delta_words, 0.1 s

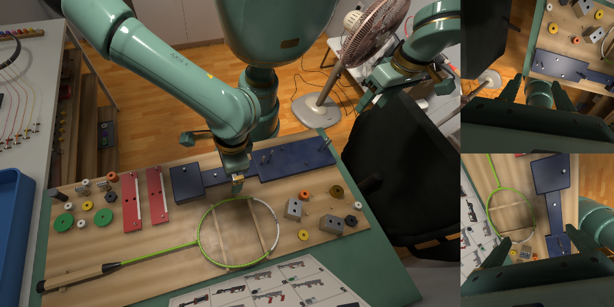R 11 495 239, -1 100 0, -29 0 96, 110. L 384 434 396, -1 100 0, -95 -1 -31, 60. Base. Camera 733, 3 87 49, 100 -3 0

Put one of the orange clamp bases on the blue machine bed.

R away 1 L away 1 B512497489
